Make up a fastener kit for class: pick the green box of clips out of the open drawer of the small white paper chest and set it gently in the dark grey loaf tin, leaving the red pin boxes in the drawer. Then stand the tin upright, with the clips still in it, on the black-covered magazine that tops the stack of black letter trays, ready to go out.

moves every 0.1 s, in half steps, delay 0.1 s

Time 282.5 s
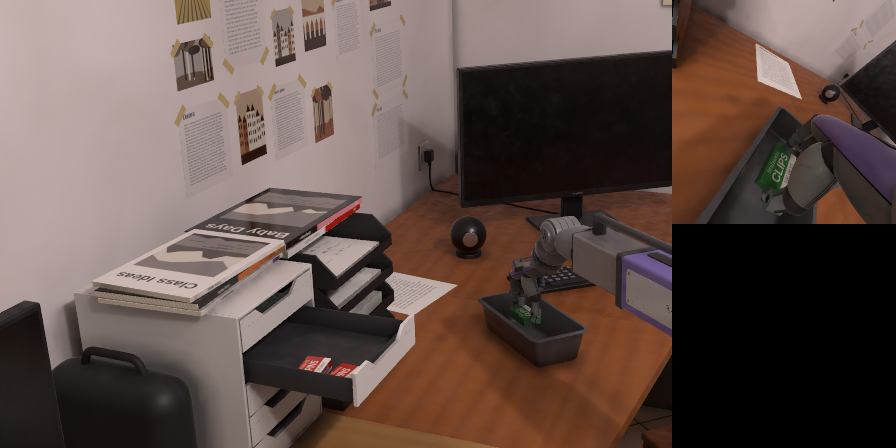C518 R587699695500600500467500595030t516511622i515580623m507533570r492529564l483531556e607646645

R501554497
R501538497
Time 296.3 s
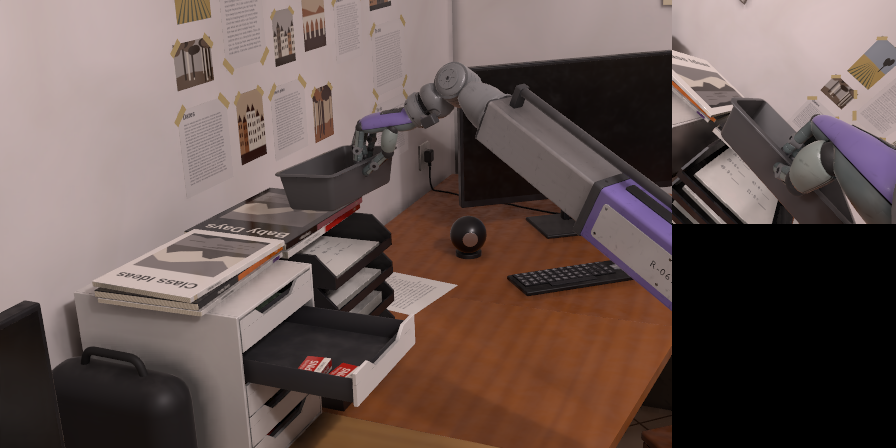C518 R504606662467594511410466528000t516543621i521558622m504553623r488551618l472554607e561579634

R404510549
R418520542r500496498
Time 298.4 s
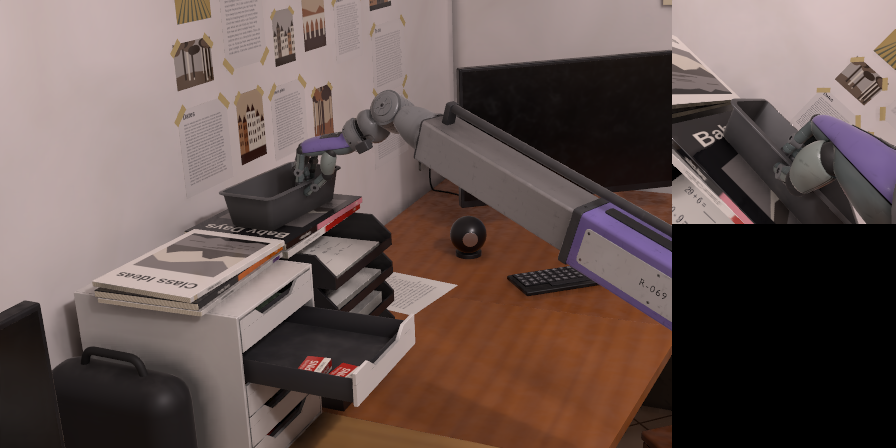C518 R479619675466593511411464528000t515543621i521558622m504553623r488550618l472554607e538590648

R502494499
hold
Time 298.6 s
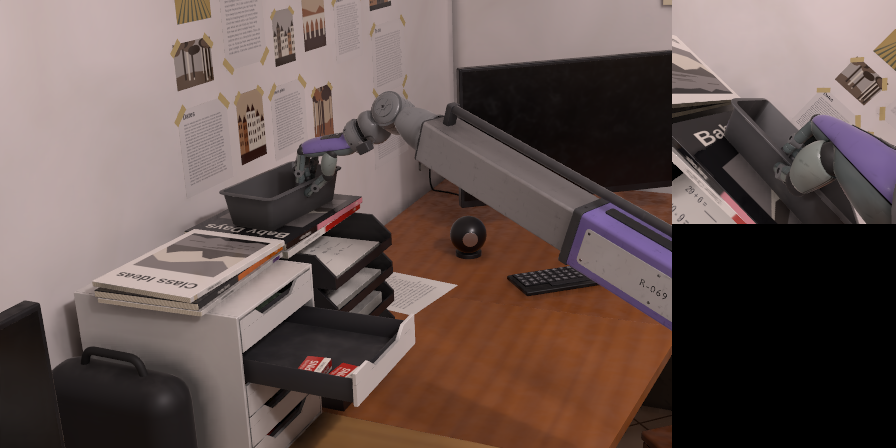C518 R479619675466593511411464528000t515544620i521558622m504553623r488550618l472554607e538590648

hold
hold
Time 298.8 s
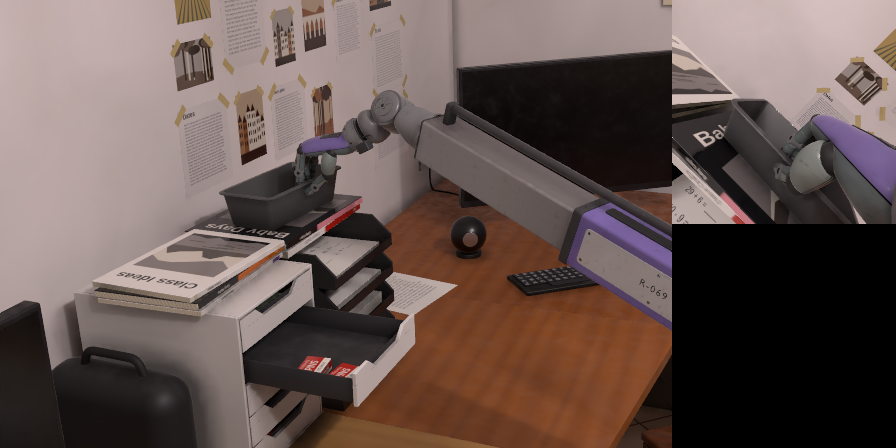C518 R479619675466593511411464528000t515543620i521558622m504553623r488550618l472554607e538590648

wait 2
R502498499499500498500t497514493i499493498m501493496r501497498
Rt499503499i500499500m500499500r500499500
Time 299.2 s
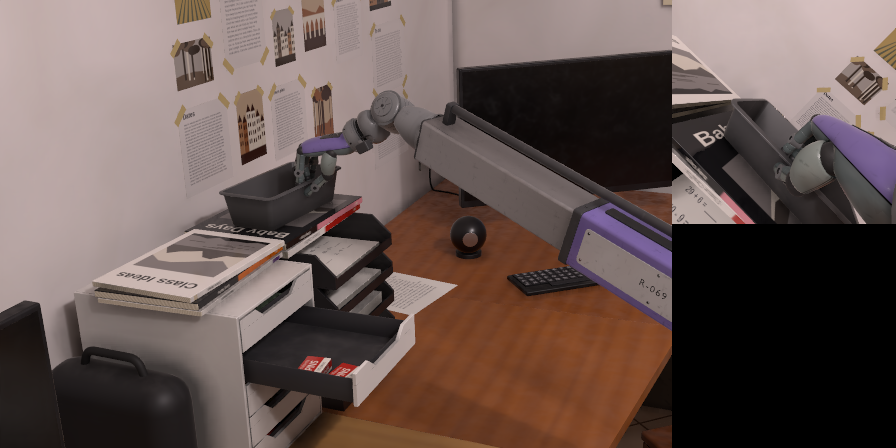C518 R479619675466593511411464528000t515543620i521558622m504553623r488550618l472554607e538590648

Rt500499500i500501500m500501500r500501500
Rl500501500
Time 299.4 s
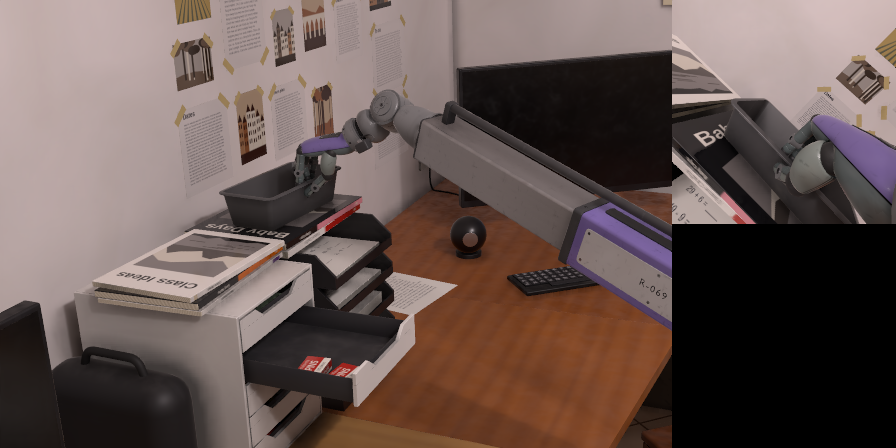C518 R479619675467594510411465528000t515543621i521559622m504553623r488550618l472554607e537589648

R502498499501500497500t499499500i500500499m500501500r500501500l500502500
R502494499i500501500r500501500l500502500
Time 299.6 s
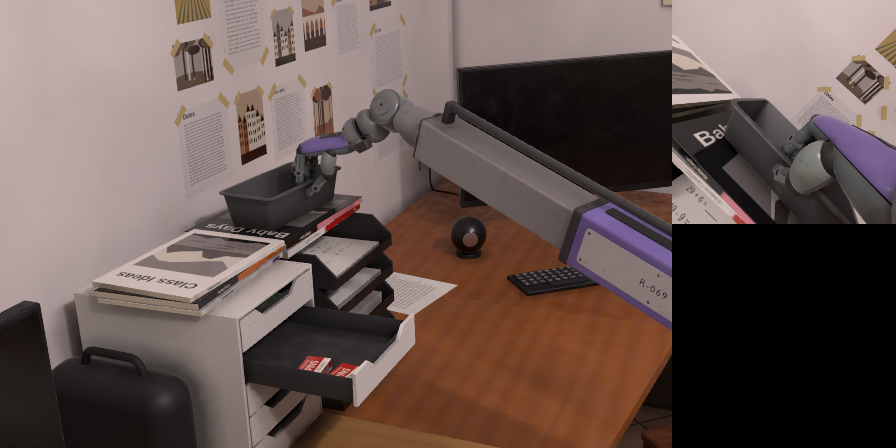C518 R479619675467594510411465528001t516541621i521560622m504555623r488551618l472554607e537589648

R505476497500500500500t499496499i501507500m500504499r500504500l500505501
R512454497500500504500t499489500i500512501m500510500r500512501l499510501
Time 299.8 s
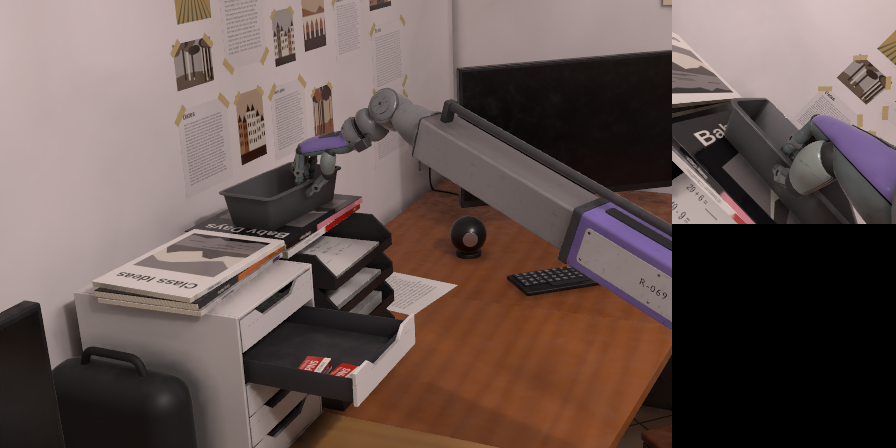C518 R479619675468594510410467528003t515540621i521561622m504555623r488552618l472556607e537589648

R520432495t500484500i500512500m500513500l500515501
R529422490t500484500i499512499m500513500r500513501
